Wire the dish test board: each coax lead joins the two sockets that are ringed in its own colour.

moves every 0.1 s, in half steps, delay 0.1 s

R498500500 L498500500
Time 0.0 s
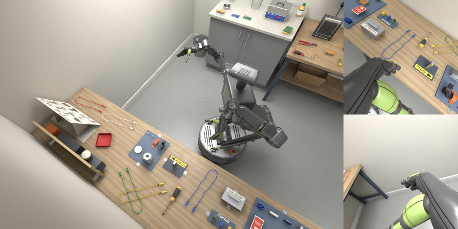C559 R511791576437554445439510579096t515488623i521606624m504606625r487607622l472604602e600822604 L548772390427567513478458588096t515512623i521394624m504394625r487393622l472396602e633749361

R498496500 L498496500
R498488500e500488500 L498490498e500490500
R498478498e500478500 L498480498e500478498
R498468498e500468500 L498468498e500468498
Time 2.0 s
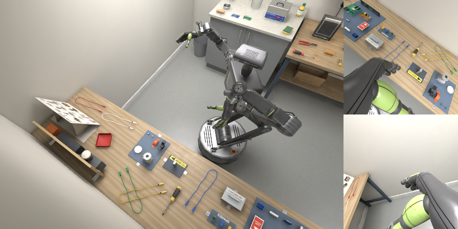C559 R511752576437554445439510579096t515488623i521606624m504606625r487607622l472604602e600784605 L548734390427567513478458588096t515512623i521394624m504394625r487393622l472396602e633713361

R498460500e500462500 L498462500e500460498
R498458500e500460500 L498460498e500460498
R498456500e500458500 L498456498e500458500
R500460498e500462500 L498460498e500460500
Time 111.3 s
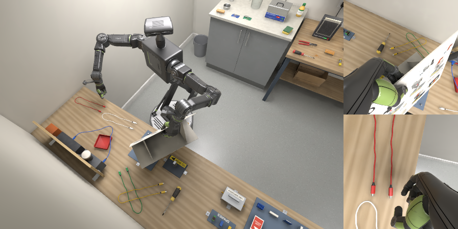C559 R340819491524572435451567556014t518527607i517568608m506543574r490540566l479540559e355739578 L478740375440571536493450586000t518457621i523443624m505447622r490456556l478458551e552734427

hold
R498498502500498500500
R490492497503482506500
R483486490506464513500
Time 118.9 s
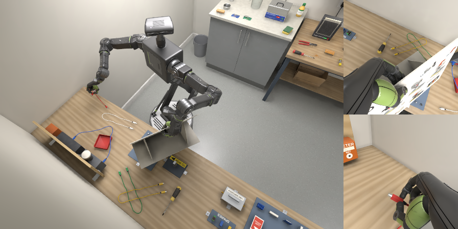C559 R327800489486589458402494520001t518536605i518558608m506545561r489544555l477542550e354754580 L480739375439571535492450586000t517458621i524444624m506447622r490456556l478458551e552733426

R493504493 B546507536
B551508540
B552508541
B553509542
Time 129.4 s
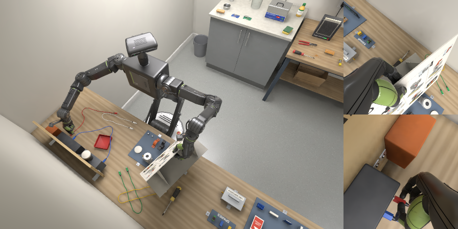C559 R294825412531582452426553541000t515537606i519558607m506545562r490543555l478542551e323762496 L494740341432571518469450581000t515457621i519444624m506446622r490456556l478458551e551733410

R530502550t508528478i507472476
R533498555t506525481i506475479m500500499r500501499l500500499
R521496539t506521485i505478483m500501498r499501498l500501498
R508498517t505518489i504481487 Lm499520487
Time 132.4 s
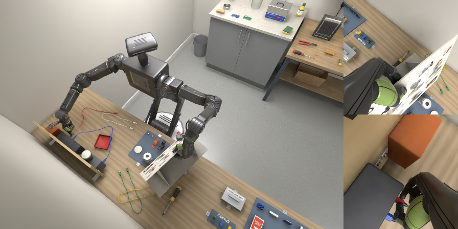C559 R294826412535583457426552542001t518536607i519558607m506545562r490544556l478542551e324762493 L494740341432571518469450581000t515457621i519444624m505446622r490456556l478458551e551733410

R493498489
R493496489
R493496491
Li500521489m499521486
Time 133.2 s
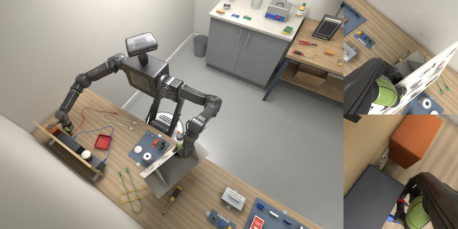C559 R293826411535583457426552542000t517536607i518558607m506545562r490544556l478542551e325762492 L494740341432571518469450581000t515458622i522444623m506446622r490456556l478458551e551733410

R504500502498502500500t500497500i500503500 Lt505454462i497515493
R509502509498506500500t500495500i499505500 Li495512495
R517504524498512502500t501492501i499507500m500499505r500498503l501498504
R522504535496516501500t501495500m500499506r500499503l500499503 Li496515493
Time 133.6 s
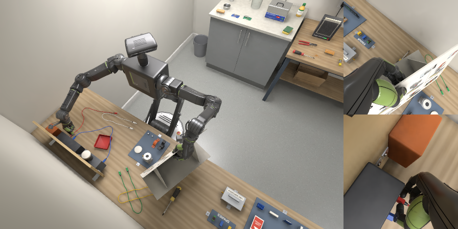C559 R294827411533583455427553543006t517533606i518562607m506545562r490543556l478542551e324762494 L494740340432571518469450581000t515458621i525444624m506446622r490456556l478458551e551733410

R517502528496510501500i500501501m500500506r500499505l501498506
Rm500500506r500499503l500499503
Ri500499500m500500505r500497504l500500503
Rm500499504r500498504l500500502
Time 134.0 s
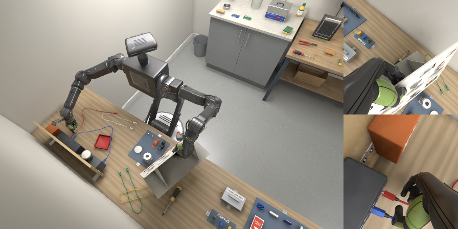C559 R297827416529582451429553547011t518529607i518565608m506544571r490541562l478539556e322763501 L494740341432571518469450581000t515458621i524444624m505446622r490456556l478458551e551733410

hold
Rt500501500
R499498504m500500501r500501501l501500501 Lt507454462i496516493
R498500504
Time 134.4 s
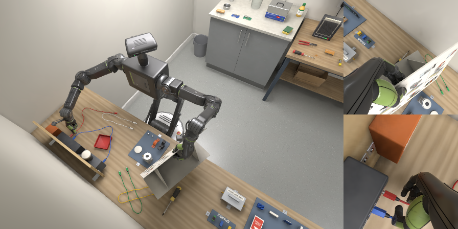C559 R297827415529582451429553547010t518529607i518565608m506543573r490540565l478539558e322763501 L494740340432571518469450581000t515458621i524444624m505446622r490456556l478458551e551733410

Rl501500501
Li497518492
hold
Li495516493
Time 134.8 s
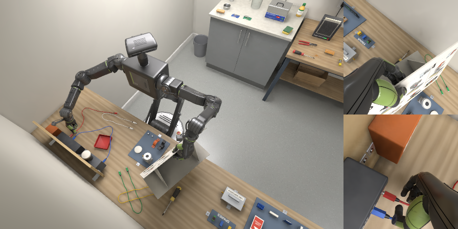C559 R297827415529582451429553547010t518530607i518565608m506543574r490540566l479539559e322763501 L494740340432571518469450581000t515458622i528444624m506446622r490456556l478458551e551733410

Lt507453461i492511495
R501502504
Rt500505500i501495500 Li495517492
Li496520490
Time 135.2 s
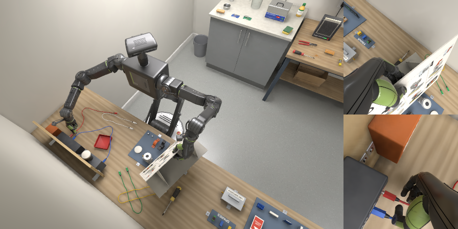C559 R297828415529582451429553547009t518530607i518565608m506543574r490540566l479539559e322763501 L494740340432571518469450581000t516457621i524442624m505446622r490456556l478458551e551733410

Ri500495500
Ri500495500
Ri500495500
Rt500501500i501495500
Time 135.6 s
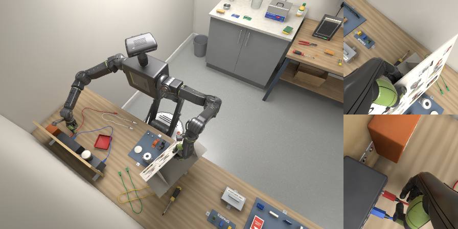C559 R297828415529582451429553547001t518535607i518558608m506544574r490540566l479539559e322763501 L494740340432571518469450581000t516457621i522443624m505446622r490456556l478458551e551733410

Rt500502500i501495500
Rt500503500i501495500
Rt500504500i500495500
Ri501495499
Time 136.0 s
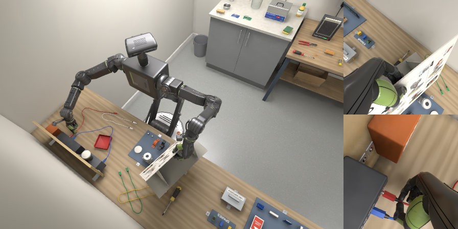C559 R297828416529582451429553547000t518536607i519553609m506544574r490541566l479539559e322763501 L494740340432571518469450581000t516457621i522443624m505446622r490456556l478458551e551733410

Rt500505499i500499499
Rt500506496i501494496
Rt502515490i503486489m500500497r500500498l500500498
Rt502517488i504483487r500500497
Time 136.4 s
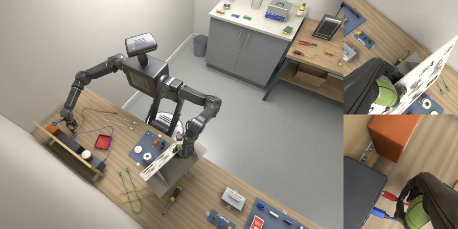C559 R297828416529582451429553547000t518538607i519552608m507544573r490541565l479540559e322763501 L494740340432571518469450581000t516457621i522443624m505446622r490456556l478458551e551733410

Ri504484488m500500497l501500497
R500498502t502516490m500500497r500500497
Rt502516490i503484489m500500497r500500497l501501498
Rm500500497l500500498
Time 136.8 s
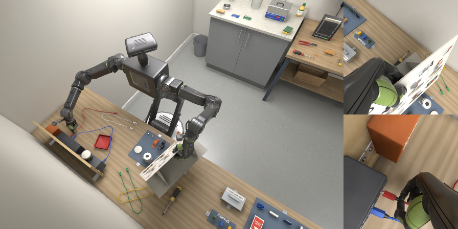C559 R297828416529582451429553547000t518540605i519550607m507544570r490540562l479540556e322763501 L494740341432571518469450581000t516457621i522443624m505446622r490456556l478458551e551733410

Rt502518488i504483487m500500497r500500497l500500498
R500496500t503523483i505479482m500500497l500500498
R502492498t504525481i506477479m500500497r500501497l500501498
R502490496t505527477i507475476m500500497l500501498
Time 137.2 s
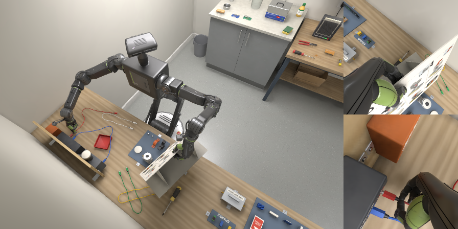C559 R297828416529582451429553547000t518540605i519550607m507544566r490540559l479540553e322763501 L494740340432571518469450581000t516457621i522443624m505446622r490456556l478458551e551733410

R499492494t506529474i508473473m500501498r500501498l500501498
R495494491m500501498r500501499
R491494489l500501499
R492494485r499501499
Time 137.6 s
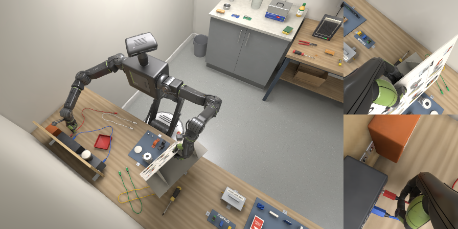C559 R297827415529583452429553547000t518542605i519551607m507545563r490542557l478541551e322763500 L494740341432571518469450581000t516457621i522443624m505446622r490456556l478458551e551733410

R492494481498500500500t506528474r499501499
R492494481
R493492479
R491492479r500501500
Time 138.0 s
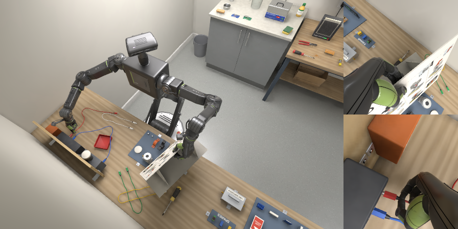C559 R297827415529583452430553548000t518543605i519552606m507545563r490542556l478542551e323763499 L494739341432571518469450581000t516457621i522443624m505446622r490456556l478458551e551733410

hold
Rt506526475
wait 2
R495492479
R495490477
R497490477i508470474
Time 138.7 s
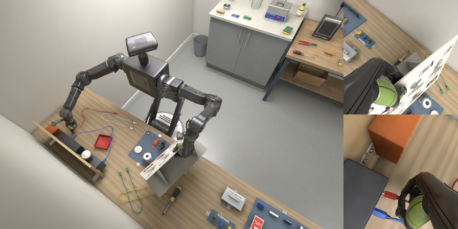C559 R297827415529583452430553548000t518544605i519553606m507545563r490543556l478542551e323763498 L494739341432571518469450581000t516457621i522443624m505446622r490456556l478458551e551733410

R499490476
hold
R498492484
hold
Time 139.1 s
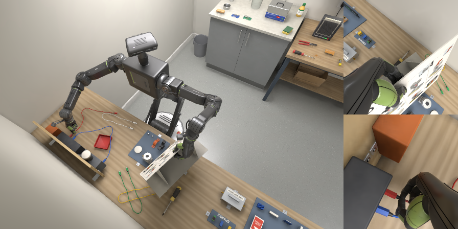C559 R297827414529583452430553548000t518544605i519553606m507545563r490543556l478542551e323763498 L494740341432571518469450581000t516457621i522443624m505446622r490456556l478458551e551733410

hold
R496492485
hold
Rt506526476i508471475
R499492490t504518484i505478484m500500503r500499502l500499501
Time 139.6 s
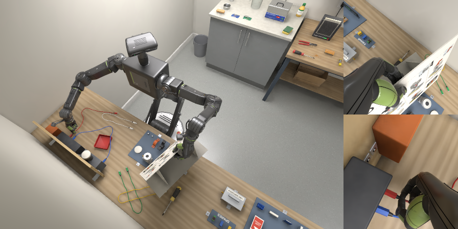C559 R297827414529583452430553548000t518544605i519553606m507545563r490543556l478542551e323763498 L494740341432571518469450581000t516457621i522443624m505446622r490456556l478458551e551733410

R501492494t501501497i501497497m500499506r501496504l501498505 Lt508455462i497520491
Rt500485501i499512501m499499510r500498508l501497506
R501492494t500482502i498515502r500499507l501498506 Li495519491m499521485
Rt500482503i498515502m500500505 Lt506453460i492514493m499521485
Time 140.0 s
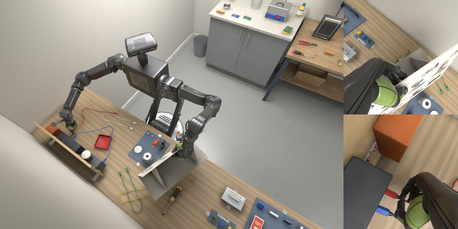C559 R297826413529582451430553547000t518536605i519560607m506543571r490540562l479539556e323763498 L494740341432571518469450581000t518458622i529445623m506446622r490456556l478458551e551733410

R501494504t500493501m500500502r500500502
R503478527t499500500i500501500r500500501l500500501 Lt506454461i493517492
R502464549t500502499i500497500r500500501l500500501 Lt506455462i494520491m500521486
R508460562e482476560 Li495522490
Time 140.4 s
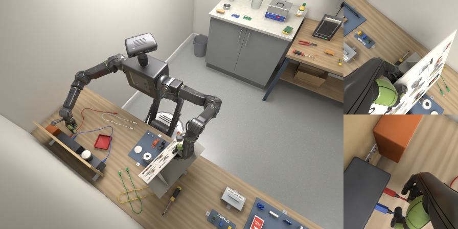C559 R298823415529582451429553547016t517526607i517569608m506543574r490540565l479539559e322762500 L494740340432571518469450581000t518456621i524441624m505447622r490456556l478458551e551733410

R515466560
R511480538 Lt505457464i501523489m500521486
R504494515
Lm500518487
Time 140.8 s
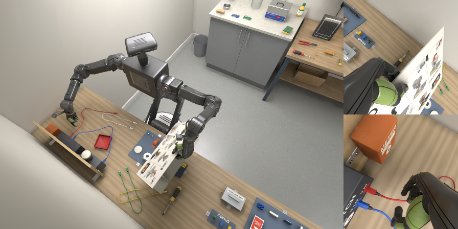C559 R300818425529582451429553547014t518526606i517567608m506543574r490540566l479539559e319758512 L494740341432571518469450581000t522455620i523441624m505449621r490457556l478458551e551733410

hold
Lt501457463i496522489
hold
R516498502501496508500
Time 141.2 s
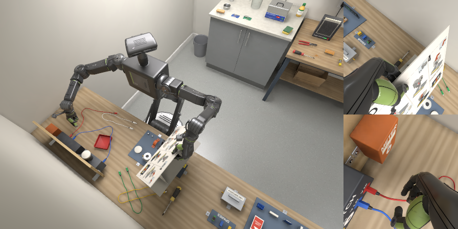C559 R300818425529582451429553547014t518526606i517567608m506543574r490540566l479539559e319758512 L494740340432571518469450581000t522454620i522441624m505448621r490457556l478458551e551733410

R546496500501490522500 Lt500458464i498524488m500518488
R581494496499482536500
R612492494496474548500 Lt499459465i498526487
R626490492492468551500e505512476
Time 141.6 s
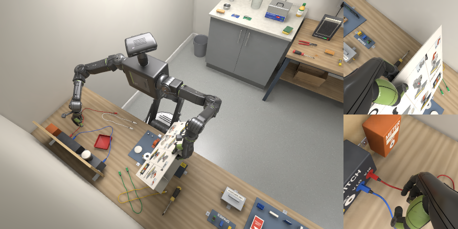C559 R312817424517587454416537539014t518526606i517567608m506543574r490540566l479539559e319758513 L494740341432571518469450581000t522454620i522441624m505449621r490457556l478458551e551733410

R628486492490462547500e506512467 Li497524488
R628486494489454543500e509516461
R626492496489452537500e511522457
R626500494490448531500e516526452 Lt498459465i498525487
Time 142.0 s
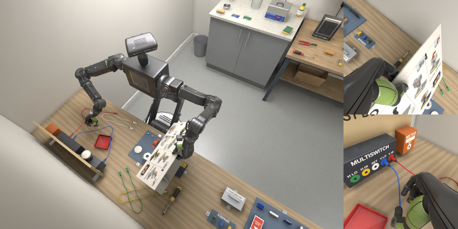C559 R339815422501586450401506510014t518526606i517567608m506543574r490540566l479539559e321761507 L494740340432571518469450581000t522453620i521440624m505449621r490457556l478458551e551733410

R624508493491446527500e520528450
R620524495491446521500e524532453
R614538494494446517500e526534455
R597542494496452516500e525532459 Li497524488
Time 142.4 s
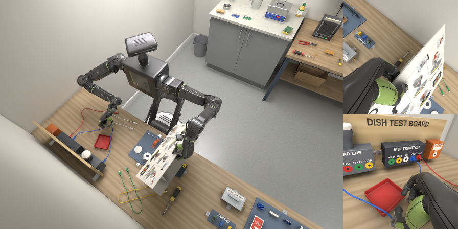C559 R366819420505584445405487471014t518526606i517567608m506543574r490540566l479539559e325767496 L494740340432571518469450581000t522454620i523441624m505449621r490457556l478458551e551733410

R575536497498464512500e520524468
R548526500499476506500 Lt497459466
R520512503 Li498525487
R502502502
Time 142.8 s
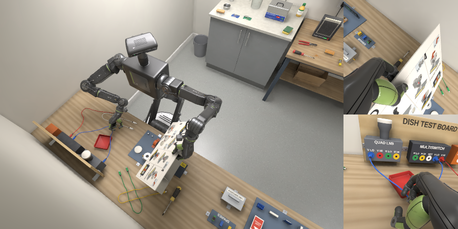C559 R381826419512584447416479450014t518526606i517567608m506543574r490540566l479539559e330773489 L494740340432571518469450581000t521453620i521440624m505449621r490457556l478458551e551733410

hold
hold
hold
hold
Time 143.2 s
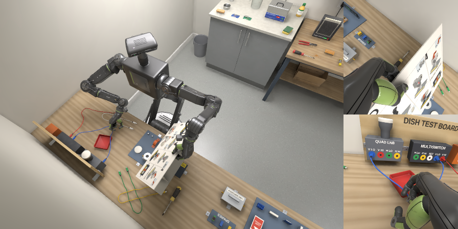C559 R381826419512584446416480450014t518526606i517567608m506543574r490540566l479539559e330773489 L494740341432571518469450581000t521454620i522441624m505449621r490457556l478458551e551733410

B493494499
R500498502500498500500 B483483498
B472472498
B465466498
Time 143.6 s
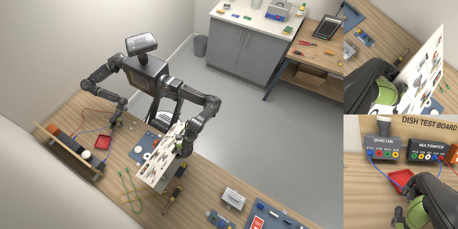C559 R380826424512584447416480449014t518526606i517567608m506543574r490540566l479539559e329773494 L493741344432571519469450581000t521454620i522441624m505449622r490457556l478458551e550733414

R496496514 B464465497
Lt497460467i497525488 B468469497
B477477498
B490490499
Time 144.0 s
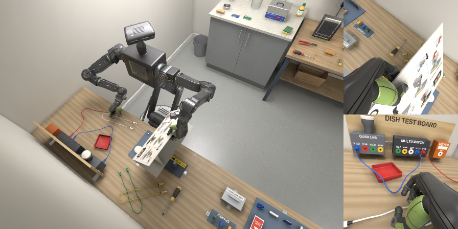C559 R375826448512583446416479450014t518526606i517567608m506543574r490540566l479539559e325773516 L487738369433572518470451582000t521454620i522441624m505449621r490457556l478458551e546733434

hold
hold
hold
hold
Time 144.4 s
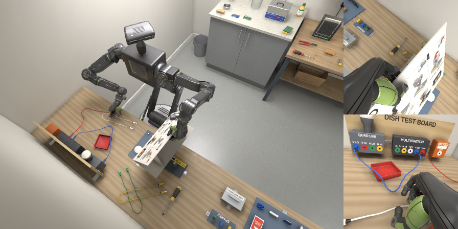C559 R375826447511584447416480450014t518526606i517567608m506543574r490540566l479539559e325773519 L487741367433571519470450581000t521454620i523441624m505449622r490457556l478458551e545733437

Li496523489
hold
hold
hold
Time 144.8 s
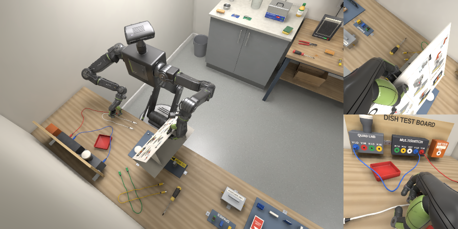C559 R375826449512584446416480450014t518526606i517567608m506543574r490540566l479539559e324773519 L487739369433571519470451582000t521455621i525442624m505448622r490457556l478458551e545733437

Lt497458466i495520490
hold
R510480499502490498500
R523460493509476495500 Lt497459467i497524487
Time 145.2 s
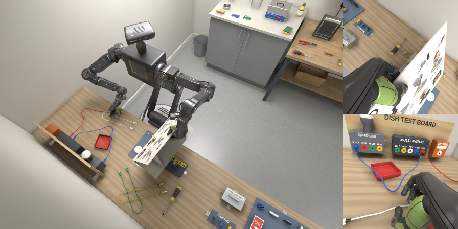C559 R376826448512584447416480449014t518526606i517567608m506543574r490540566l479539559e324773519 L487740368433571519470450581000t521454620i521441624m505449622r490457556l478458551e545733437

R544458485515460494500e483444488 Lt497460468i498527486
R563470482519446492500e491438479
R570508487521442495500e499460476 Lt497459467i496524488
R567550494521446497500e510488471
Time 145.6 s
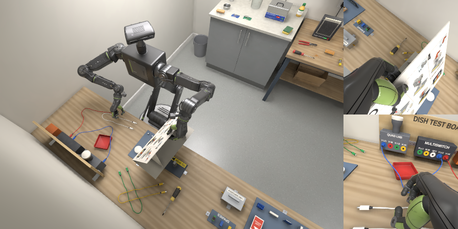C559 R387819445530588464437490423014t518526606i517567608m506543574r490540566l479539559e322763517 L487740368433571519470450582000t521455621i523441624m505448622r490457556l478458551e545733437

R554566501516458498500e514506471
R540556503510470497500e515514478
R522536505504484499500e510512487 Li495522489m499518487
hold
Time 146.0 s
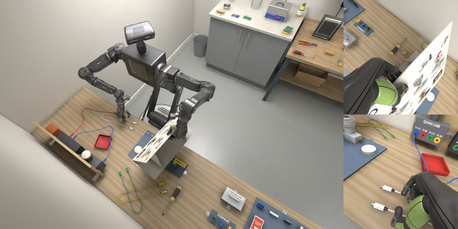C559 R398831445539590483461500408014t518526606i517567608m506543574r490540566l479539559e325763511 L487740368433571519470450581000t521455621i524441624m505448622r490457556l478458551e545733437

hold
R499498504500500500500 Li494520491m498518488
R501500504
R514508500
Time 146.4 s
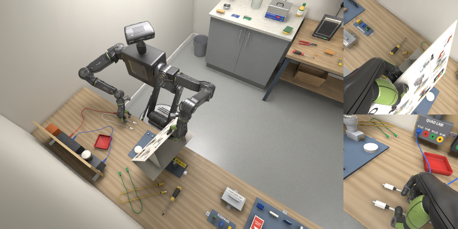C559 R399832445539591483461500408014t518526606i517567608m506543574r490540566l479539559e325763511 L487740368433571519470450582000t522455621i524441624m506448622r490457556l478458551e545733437

R531522498500498500500 Li496523488
R537530497 Li496525487
R535536496
R525534497e525528481
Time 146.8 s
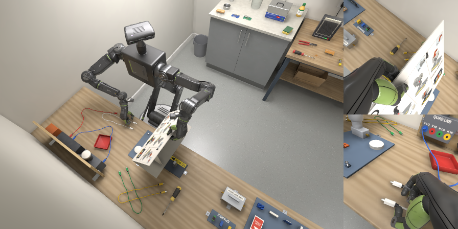C559 R405838444539591484462500407014t518526606i517567608m506543574r490540566l479539559e329768507 L487740368433571519470450581000t522454621i522441624m506448622r490457556l478458551e545733437

R514530498
R508518499
R502506502
Rt499501500i500498500
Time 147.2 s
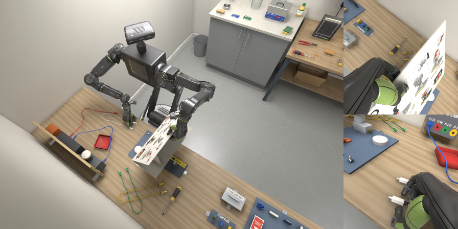C559 R408843443539591484462500407014t518526606i517567607m506543574r490540566l479539559e332773505 L487740368433571519470450581000t522454621i523441624m506448622r490457556l478458551e545733437

Rt500505499i501494498m500500498r500500498l500501498
Rt500511496i502489495m500500497r500500497l501500497
Rt501515495i503486494m500500497r500500497l501501497
R500500502t501512496i502489496m500500497r500500497l501501497
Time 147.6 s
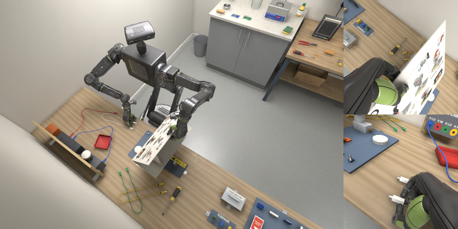C559 R408843443539591484462500407003t518533604i519559604m506543571r490540564l479539557e332773505 L487740368433571519470450581000t522454621i523441624m506448622r490457556l478458551e545733437

Rt501509497i501492498m500500497r500500497
Rt501509496i501491497m500500497r500500497l500500498
Rt502512494i502488495m500500497r500500497l500500498
Rt502513494m500500497l500500498
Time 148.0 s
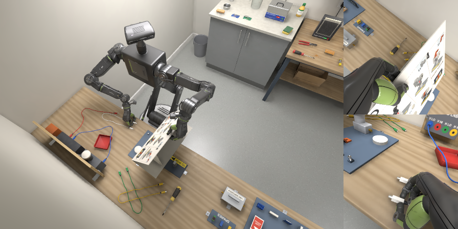C559 R408843443539591484462500407001t518534605i519558605m506543568r490540560l479540554e332773505 L487740368433571519470450582000t522454621i523441624m506448622r490457556l478458551e545733437

Ri501487494m500500497r500501497l500501498
hold
Rm500501498l500501499
hold
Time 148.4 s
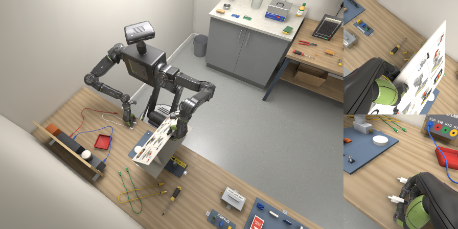C559 R408843443539591484462500407001t518535605i519558606m506544564r490541557l479541552e333773505 L487740368433571519470450581000t522454621i523441624m506448622r490457556l478458551e545733437

Rt502514493r499501499l500501499
hold
hold
R485472508498502500500t503517490i503485491r500501500
R468440512496508501500t503519489i503483490m500500501l501499501e474466515
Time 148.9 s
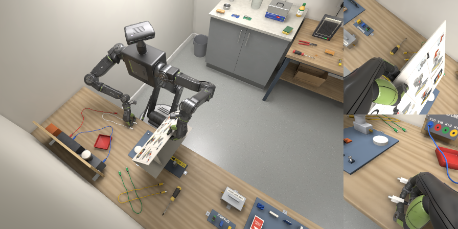C559 R408843443539591484462500407001t518535605i519558606m506544563r490542556l478542551e333773505 L487740368433571519470450581000t522454621i523441624m506448622r490457556l478458551e545733437

R438420512485522506500t502520488i504481488r500500501e466466532
R411418515474536511500t502521487i504480487r500500501e463480550
R395418515470546514500t502521486i504480486e467488554
R389424516472550517500t502522485i504479484e474492549
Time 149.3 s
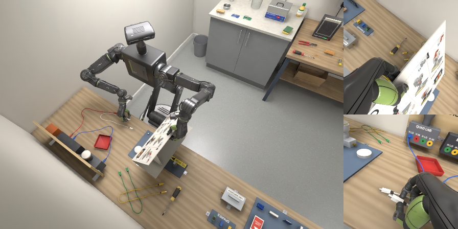C559 R395828445532590469449489415000t519536606i519557607m506544564r490542557l479541552e325767512 L487740368433571519470450581000t522454621i523441624m506448622r490457556l478458551e545733437

R387432518476548517500i505479484m500500501e480490544
R383438519480548518500t503523484l500500501e481486542
R378444521482550518500i505478483e481484540
R376452523486548516500t503524483e483482540
